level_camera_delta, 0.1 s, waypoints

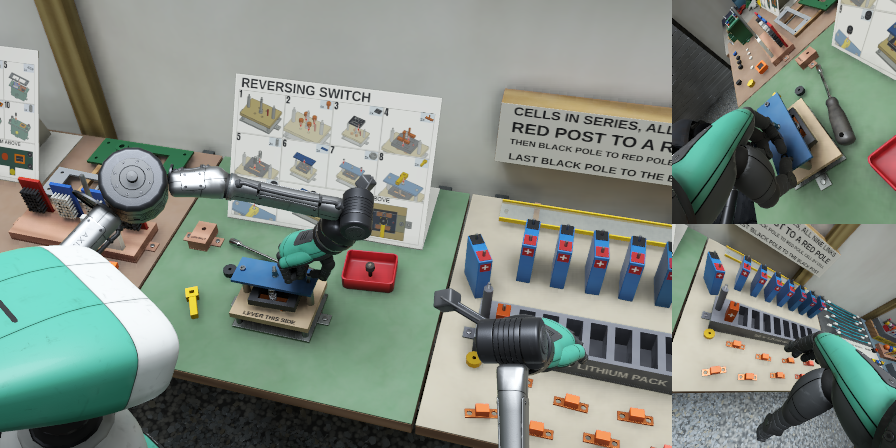R 218 858 585, 0 100 0, 68 0 73, 96, tips 15 -12 123, 21 106 124, 4 106 125, -13 107 122, -28 104 102. L -100 966 876, 0 100 0, 94 0 -34, 0, tips 18 -35 107, 19 -55 107, 7 -44 67, -9 -41 60, -21 -40 55. Base. Camera 1926, -4 69 72, 100 5 0

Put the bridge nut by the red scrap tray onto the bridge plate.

R500500500 L501504502511503496499t500498499i500502500m500500500r500500500l500500500 B500500500
